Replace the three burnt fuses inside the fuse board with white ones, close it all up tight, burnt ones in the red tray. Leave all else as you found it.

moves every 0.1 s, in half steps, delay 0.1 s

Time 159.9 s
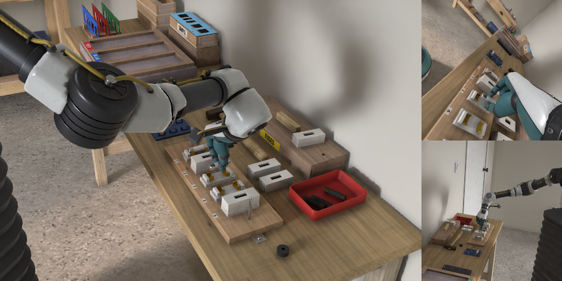C534 R510663467507599509456494590002t515535624i516558626m506545563r490543556l478542551e462586397

R496506500502504496500
R496508500502504494500
R496508500502504496500
R496506500
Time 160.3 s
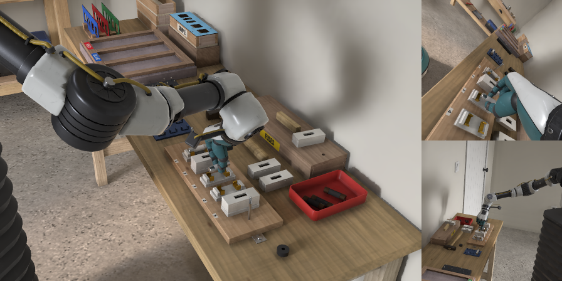C534 R510665467510599511458494591002t515535624i516558626m506545563r490543556l478542551e461586396

R496506500502502498500
R496508500
R494506498
R492502498498500502500
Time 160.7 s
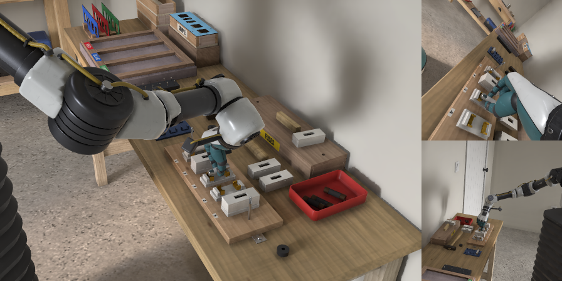C534 R509667467511599511459494591002t515535624i516558626m506545563r490543556l478542551e460588396

R494502498494500508500
R498504500493500514500
R500504502493500514500
R500504502495500510500t503512496
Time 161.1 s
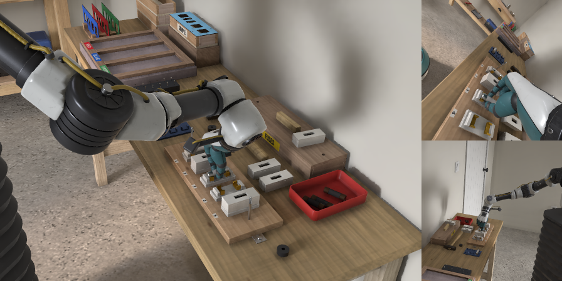C534 R509669467502600507459494591002t515535624i516559626m506545563r490543556l478542551e460590401

R498502502496500506500
hold
hold
Rt502509497i501491497
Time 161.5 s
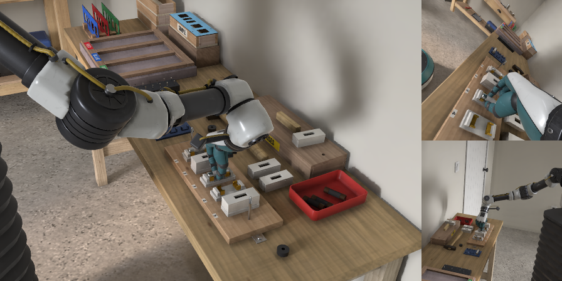C534 R509669467500600506459495591001t515535624i516559626m506545563r490543556l478542551e460591404

Rt501503499i500497499
Rt500499500i500501500
Rt500497500i500503500
Rt500494500i500504500
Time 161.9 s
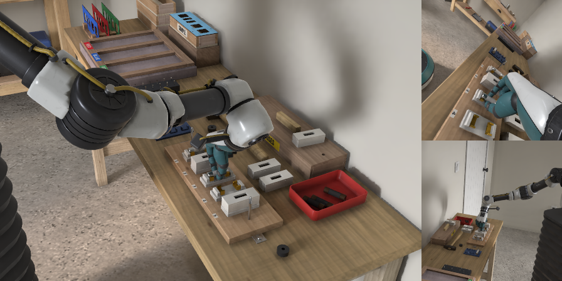C534 R509669467500600506459495591003t515534624i516561626m506545563r490543556l478542551e460591404

Rt500492501i499506500m500501503r500498504l501498502
Rt500491501i499504500m500499505r500499503l500498505
Rt500496501m500499508r500498506l500499504
R498494500t500499500r500500504l500499502
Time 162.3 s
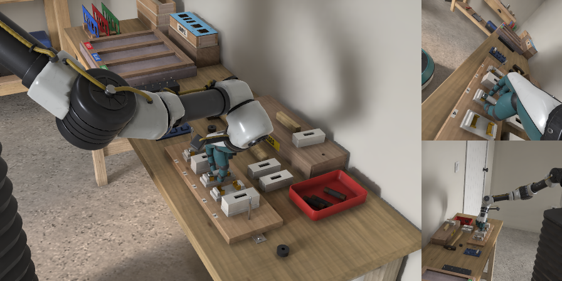C534 R509670467500600506459495591014t515526625i515566626m506544568r490541560l478540555e460592404

R498484500t500501500m500501504r500500504l500500502
R498472500m500500502r500500502
R496458502500502500500t500501500m500500502r500500502l501500502
R492448508500506500500r500500502l501500502
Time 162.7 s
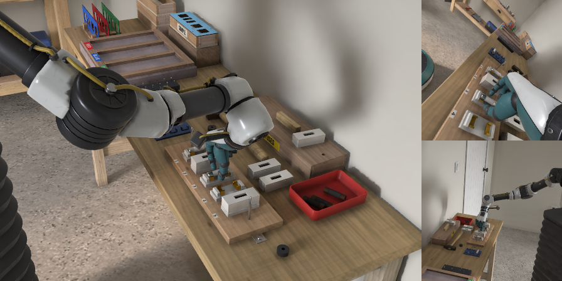C534 R509666467500600506460495591013t515527625i515566626m506544572r490541564l478540557e461588401

R483450521500516500500m500500502
R474460531498524500500r500499501l500500502
R468472540498532500500r500499501
R464478546500536500500
